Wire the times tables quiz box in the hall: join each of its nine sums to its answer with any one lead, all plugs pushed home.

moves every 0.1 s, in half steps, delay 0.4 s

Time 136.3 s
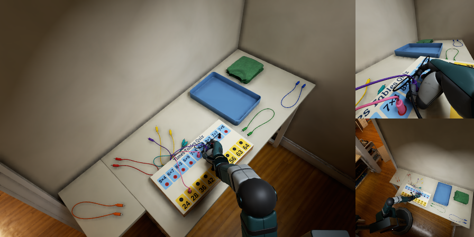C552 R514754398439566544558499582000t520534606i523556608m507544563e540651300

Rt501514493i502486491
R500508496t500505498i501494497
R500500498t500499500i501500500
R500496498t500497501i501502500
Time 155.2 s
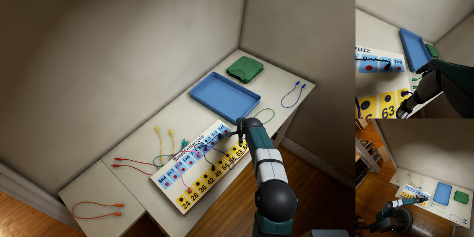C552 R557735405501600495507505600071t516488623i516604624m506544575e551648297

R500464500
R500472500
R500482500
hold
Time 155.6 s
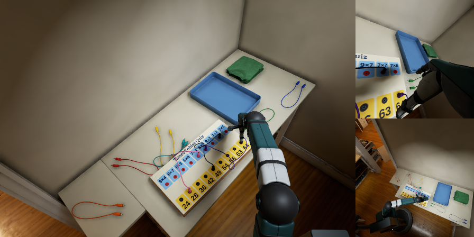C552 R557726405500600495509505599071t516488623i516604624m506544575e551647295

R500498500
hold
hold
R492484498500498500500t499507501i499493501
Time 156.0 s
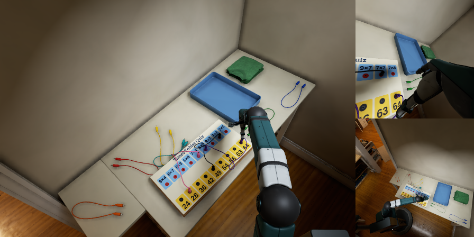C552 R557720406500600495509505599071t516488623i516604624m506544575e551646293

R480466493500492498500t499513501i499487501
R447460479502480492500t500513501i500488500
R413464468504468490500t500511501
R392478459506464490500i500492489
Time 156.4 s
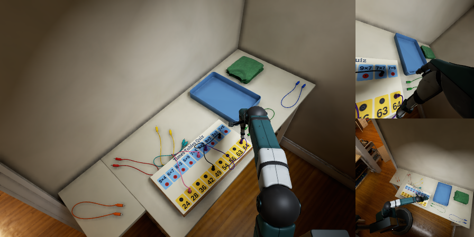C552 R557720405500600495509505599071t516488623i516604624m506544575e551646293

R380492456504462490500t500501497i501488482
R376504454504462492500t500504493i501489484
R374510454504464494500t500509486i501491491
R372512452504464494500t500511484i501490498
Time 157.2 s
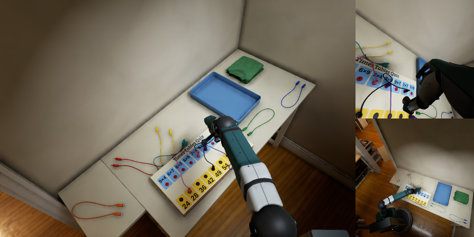C552 R519713391512599505464500593033t516511616i516575608m506544575e543641279

R370520450504466496500t500501499i501495498m500500498
R370522450504466496500t500499500i500499500m499500500
R370522450504466498500t501502500
R370522450506468498500m500500501
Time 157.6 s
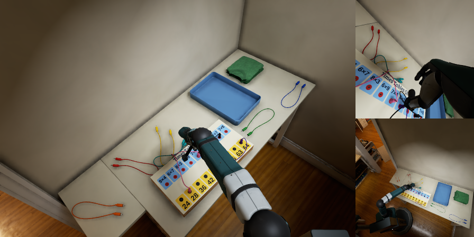C552 R492716382514598512440499580016t517524607i517566608m507544575e539640276

R372524448506468498500t501505500
R372524448506468498500t500505498i501495498m500500499
R370524448506468498500t500502500i500499500m500499500
R372526450506470498500t500503499i501496499m500500499
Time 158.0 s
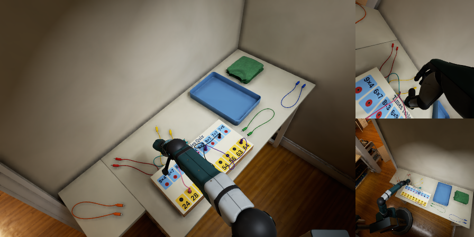C552 R466720372514597519422499562014t517526607i518565608m506544574e532642278

R372528450506470498500t500499501i500502501m500500501
R372528448506472500500
R374528448508472500500
R374530448508472500500
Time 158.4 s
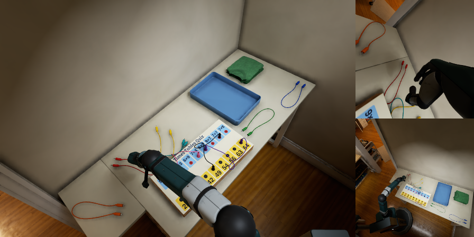C552 R439725363510596526409498542008t518530606i518563607m506543574e522645281

R374532448508474500500
R376534450508474500500
R376536450510474500500
R378540450510474500500
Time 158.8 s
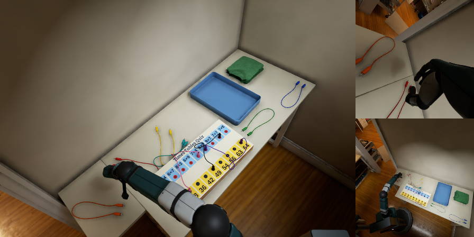C552 R412731353506594533402499521009t518530606i518564608m506543575e508652284

R380544450512474501500
R388550452514474501500
R400554459514476503500
R431552471512482503500
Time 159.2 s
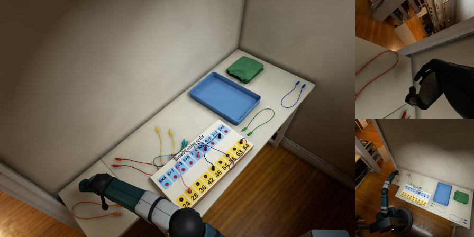C552 R386738344500592539400499502010t518529606i518564608m506543575e492665285

R463542482508488502500
R484522491
hold
hold
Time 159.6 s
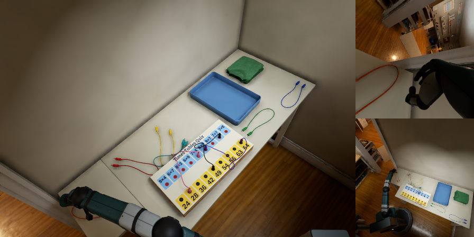C552 R363749335492588547401500483010t518529606i518564608m506543575e477685285

hold
R500488500496506502500
R500476502488512503500
R500470502478524509500
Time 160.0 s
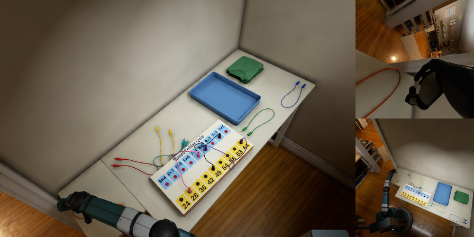C552 R360753334490587549402500480010t518529606i518564608m506543575e474691284

R498476504467536512500
R498486504461542514500
R498496502461544516500
R498506500461544516500
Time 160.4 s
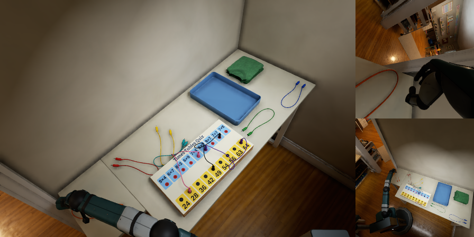C552 R360749334491589544401497487010t518529606i518564608m506543575e474691284

R498512500461544516500
R498520500459544516500
R500524500459544516500
R500526500461544518500
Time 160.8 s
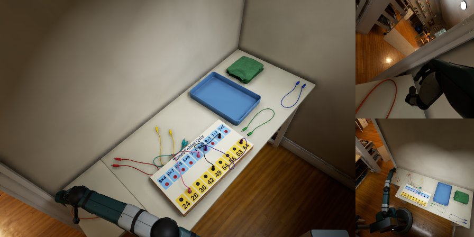C552 R360747333490598520403486521010t518529606i518564608m506543575e474691286

R502530502461544518500
R502532502461542516500
R502536502463540514500
R502532502473528511500
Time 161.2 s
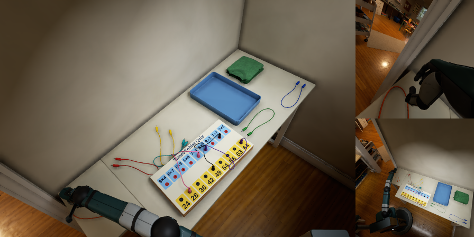C552 R359752332480598494418487556010t518529606i518564608m506543575e475691287

R502526500484518507500
R502514500
hold
R500498502500500500500
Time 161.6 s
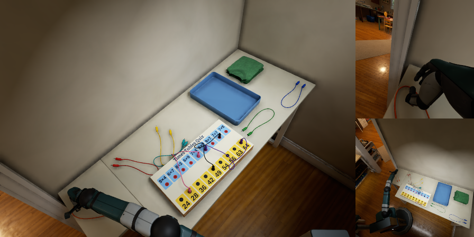C552 R359759332464590476440497580010t518529606i518564608m506543575e475691287

hold
R498502500
R490510506
R479520511
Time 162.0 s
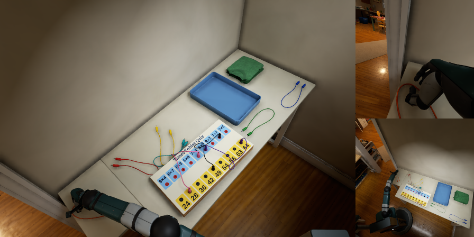C552 R359761332461588474445500583010t518529606i518564608m506543575e475692288

R475534513
R475540513t500505500i500495500
R486534507
R496524504i500495500
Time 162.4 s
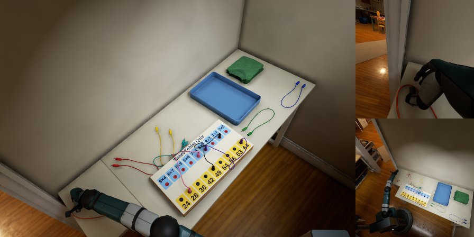C552 R357763333461588474445500583010t518529606i518564608m506543575e474694288

R500508500i501495500
R500506500t500501500i501495500
Rt500502500i501495500
Rt499503500i500495500
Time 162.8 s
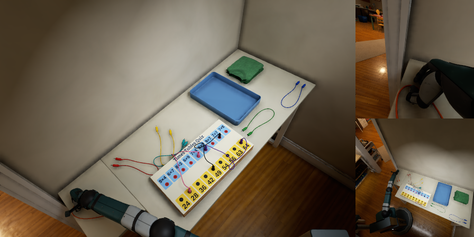C552 R353770335461588474445500583004t518533606i518560608m506543575e471708290

Ri500495500
Rt499503500
Rt499503500
Rt500504500i501496499
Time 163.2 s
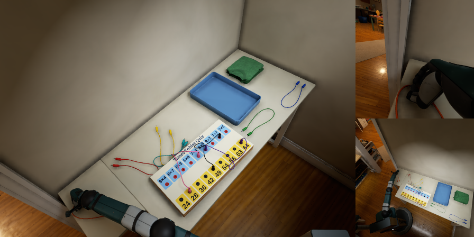C552 R353770335461588474445500583000t518535606i519555608m506543575e471708290

R500498500t500504500
R502488500t500504500
R510464498t500503498i500496497m500500499
R522440499500502500500t501509494i502491493m500500497
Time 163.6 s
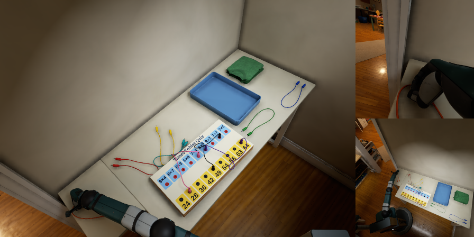C552 R353770335461588474445500583000t518538606i519551608m506543575e471708290

R542426498t502514491i503487490
R560420495500502500500t502515491i504486489m500500497
R570414495500504500500t502516490i504485489m500500497
R572416496t502517488i504484487m500500497
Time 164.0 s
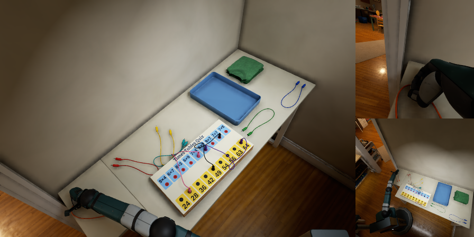C552 R354765335461588474445500584000t518539607i519551609m506543574e472704289

R570418495500504498500t502519487i504482486m500500497
R570416495498504498500m500500497
R566414497498504498500m500500497
R558414497500504498500m500500497
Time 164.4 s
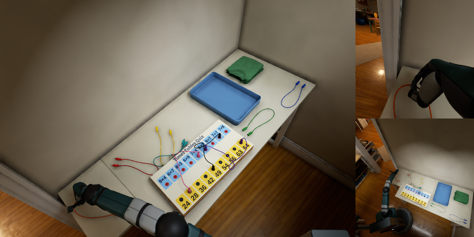C552 R367747334459588476447499585000t518539607i519551608m506544570e481680287

R548414498m500500497
R540412498500502498500
R534414498m500501498
R528414497500502498500
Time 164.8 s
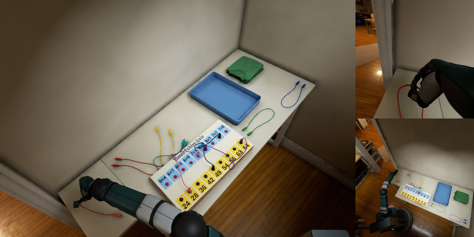C552 R382729333458588477450499587000t518539607i519550609m506544567e494661282

R524416499i504482485
R520422499m500501499
R516442499
R510462500498502500500
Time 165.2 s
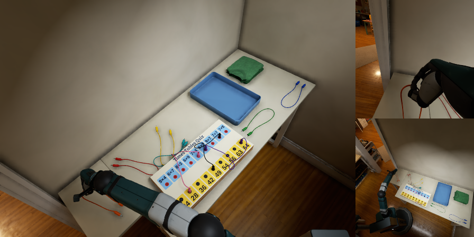C552 R391710332458588478452499587000t518539607i519550609m506544564e505652278

R504484500
R500496500
hold
hold
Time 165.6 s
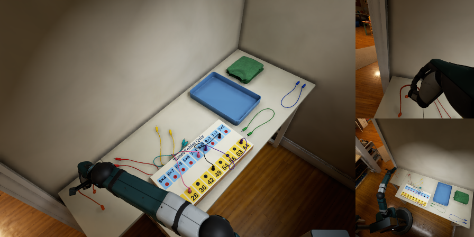C552 R395695332459588478452500588000t518539607i519550609m506545563e510649276

hold
hold
hold
hold
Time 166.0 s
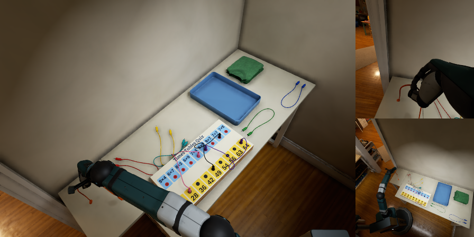C552 R395694332458588478453500588000t518539607i519550609m506545563e510648276

hold
hold
hold
hold
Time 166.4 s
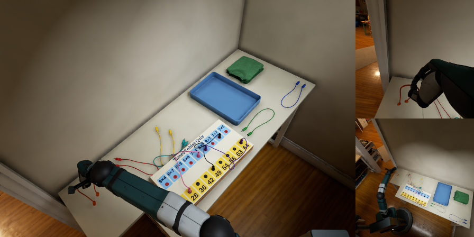C552 R395694332458588478453500588000t518539607i519550609m506545563e510648276

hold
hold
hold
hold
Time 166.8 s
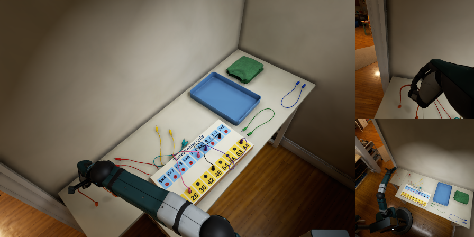C552 R395694332458588478453500588000t518539607i519550609m506545563e510648276

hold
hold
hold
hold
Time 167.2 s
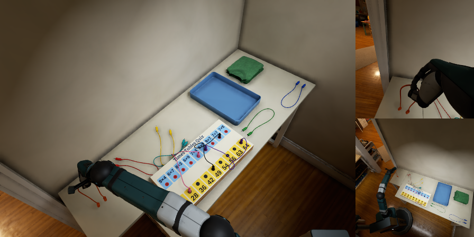C552 R395694332458588478453500588000t518539607i519550609m506545563e510648276

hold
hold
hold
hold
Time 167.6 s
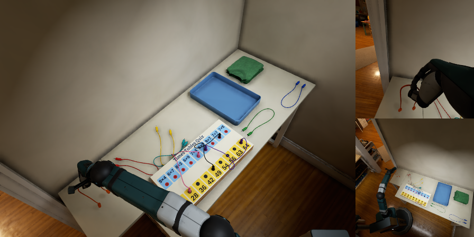C552 R395694332458588478453500588000t518539607i519550609m506545563e510648276

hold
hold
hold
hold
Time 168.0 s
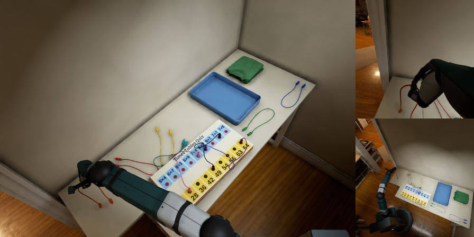C552 R395694332458588478453500588000t518539607i519550609m506545563e510648276

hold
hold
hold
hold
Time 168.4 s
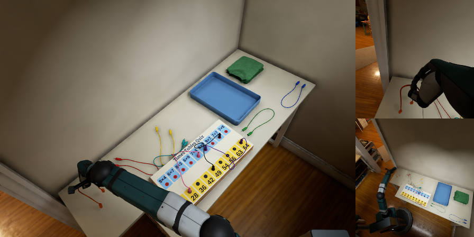C552 R395694332458588478453500588000t518539607i519550609m506545563e510648276

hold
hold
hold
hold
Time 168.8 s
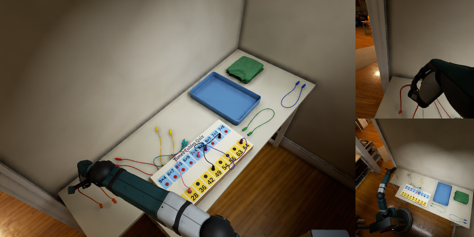C552 R395694332458588478453500588000t518539607i519550609m506545563e510648276

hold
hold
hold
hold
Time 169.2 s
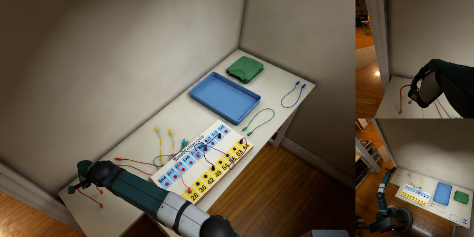C552 R395694332458588478453500588000t518539607i519550609m506545563e510648276

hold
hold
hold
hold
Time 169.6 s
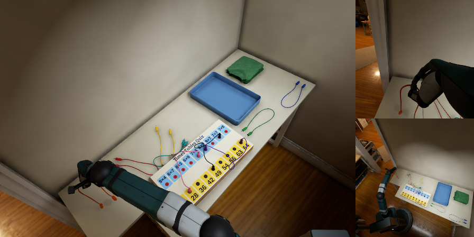C552 R395694332458588478453500588000t518539607i519550609m506545563e510648276

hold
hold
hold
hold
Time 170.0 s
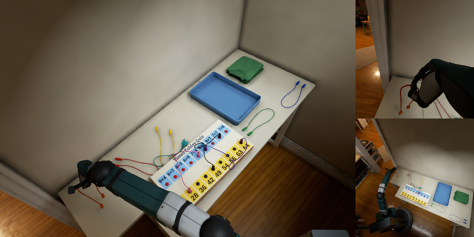C552 R395694332458588478453500588000t518539607i519550609m506545563e510648276

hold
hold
R500498504
R498498508
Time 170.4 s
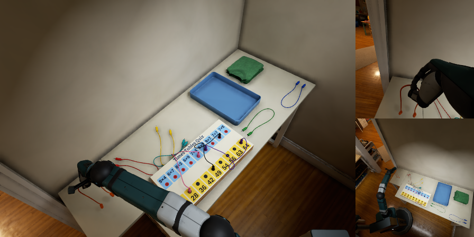C552 R395694332458588478453500588000t518539607i519550609m506545563e510648276

R497500516500502500500
R495500528500504502500
R492498540500506502500
R492498550498508502500
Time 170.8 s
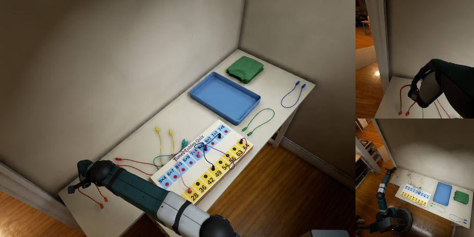C552 R395694332458588478453500588000t518539607i519550609m506545563e510649276

R489502562498510504500
R487508567500512504500
R489516566500510504500
R491522560500510504500
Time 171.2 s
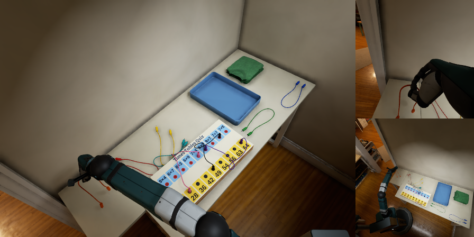C552 R393694339457588479456500590000t518539607i519550609m506545563e507651279

R494528548500508504500
R496534532500506504500
R500540510500504504500
R504546492
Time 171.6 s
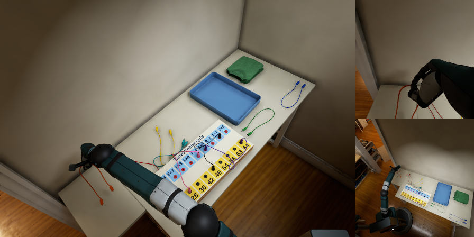C552 R391696353454587482463500593000t518539607i519550609m506545563e502657286

R507554470500498502500
R510562452500496502500
R515568435500494500500
R518574421498492500500
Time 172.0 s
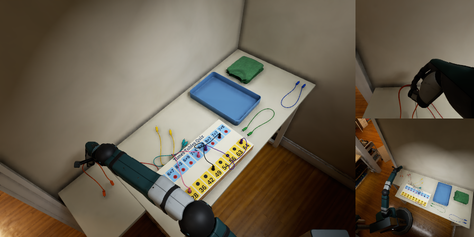C552 R390704358451585483467500594000t518539607i519550609m506545563e500660289

R518576415498490500500
R518578415500490498500
R516582419500490498500
R516586423500490500500
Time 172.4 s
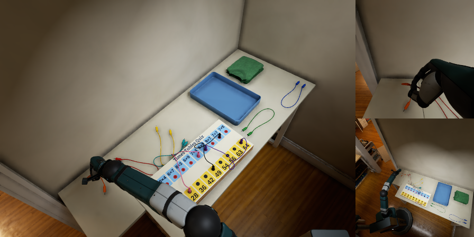C552 R392718346450585481463500593000t518539607i519550609m506545563e503656284

R514588427500490500500
R513586431500490498500
R511582436498492498500
R511574442498492500500
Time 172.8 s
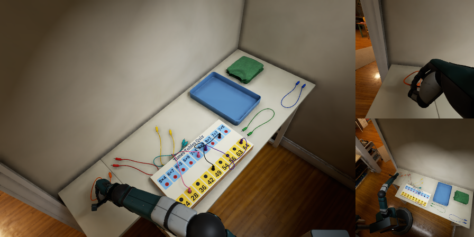C552 R396736328452585477456500590000t518539607i519550609m506545563e505652278

R511564448500492500500t503519487
R508554454500492500500
R506544462500494500500
R506534468500496500500
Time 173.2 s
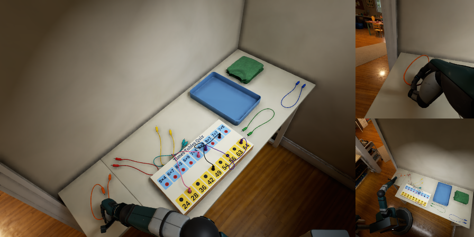C552 R399754314454585474450500587000t518539607i519550609m506545563e502654276

R505526474498496500500
R503516480i504483486
R503508486500498500500t501511492i502492492m500500502
R500502492t500496498i499509499m500498507
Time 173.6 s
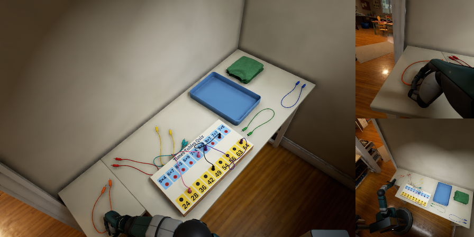C552 R401765305455585472446500584000t518539607i519550609m506545563e497656275

R500500496t499486499i498518500m500497508
Rt499481502i497522500m500499508
Rt499485502
Ri499507499m500501504
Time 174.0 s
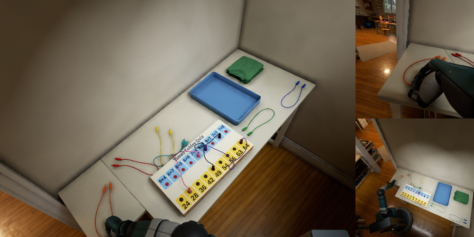C552 R402769301456585471444500583000t518539607i519551608m506545564e495658275

Rt500498499
R500498500
R500492500
R500484500
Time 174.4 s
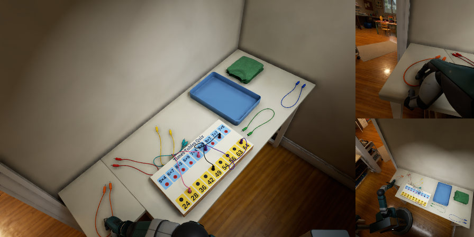C552 R402769301456585470444500583021t517522607i517573608m506543572e495657274

R500466500
R498450502504496498500
R495442512518484495500
R491444524532472492500
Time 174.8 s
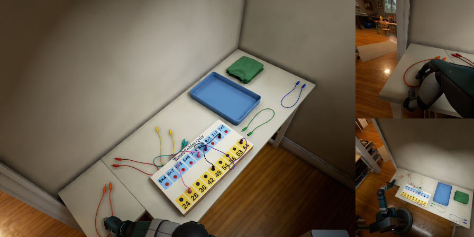C552 R402767301456585470444500583022t517521606i517573607m506544574e496657274

R486456537541466490500
R481468551545466488500
R477482565547468488500
R474488575547470486500
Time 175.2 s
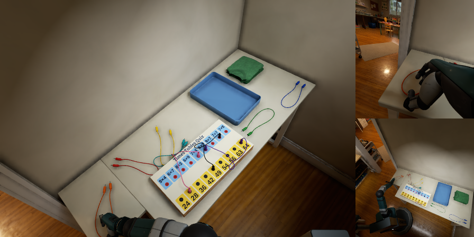C552 R401757303460588475438494578022t517521606i517573607m506544574e501653273

R474494581545470486500
R474498583545472486500
R474500587545472486500
R474502587545472484500
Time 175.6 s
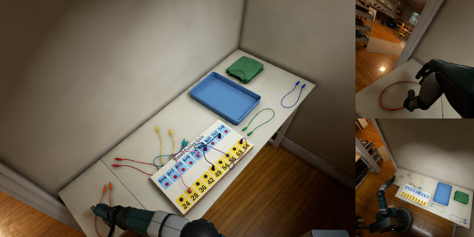C552 R397751316473596498419478555022t517521606i517573607m506544574e501653275

R476506583545472484500
R478508579545472482500
R481510571545472482500
R483512563547470482500t500505500i500495500
